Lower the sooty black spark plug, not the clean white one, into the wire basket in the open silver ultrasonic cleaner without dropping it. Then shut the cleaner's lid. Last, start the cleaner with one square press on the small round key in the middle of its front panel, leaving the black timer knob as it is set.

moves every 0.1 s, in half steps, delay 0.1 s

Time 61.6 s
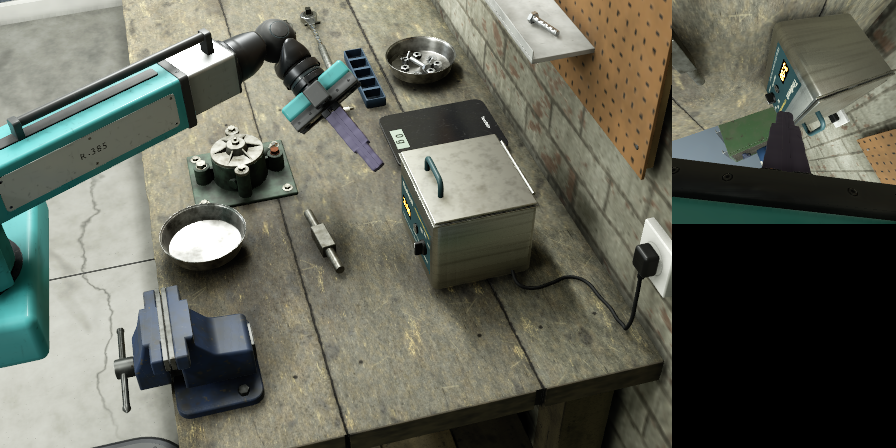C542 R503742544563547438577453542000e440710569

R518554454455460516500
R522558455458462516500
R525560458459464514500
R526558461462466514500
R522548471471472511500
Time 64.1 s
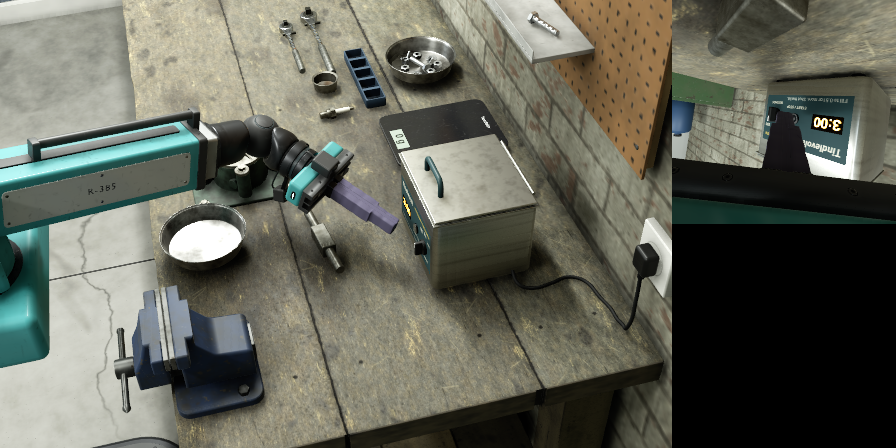C542 R506758532578535448556500583000e432727555

R482488511
R494496503501502501500
hold
hold
hold
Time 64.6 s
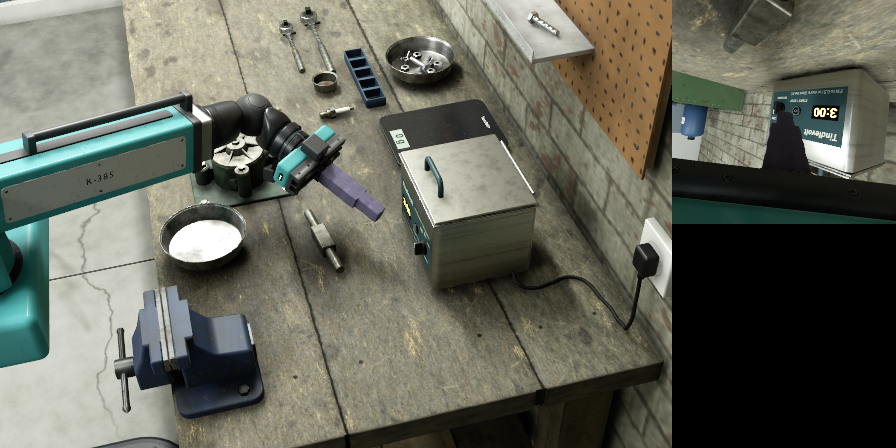C542 R503755534575537446559500581000e431725557

R492494506501504501540
R481488512503506503540
R465480522504510504540
R457476526504512507540
R461480524504512507540
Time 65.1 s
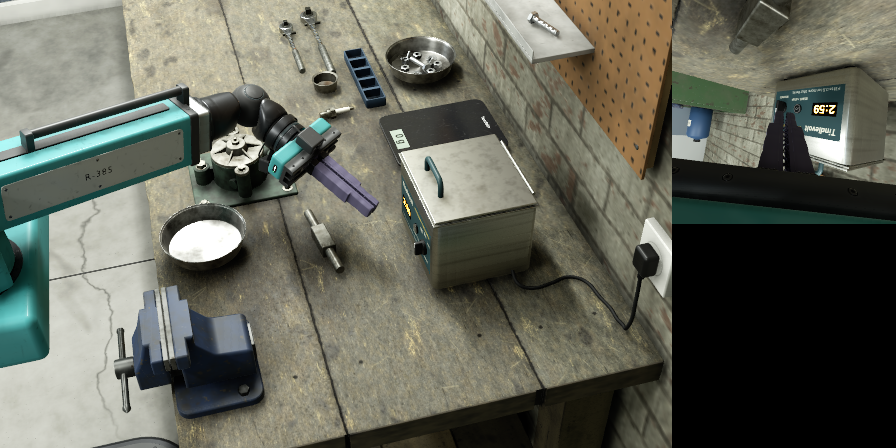C542 R498752537571540442563499578025e429720562

R472486515503508506528
R485494508503504503500
R494498503501502501500
hold
hold
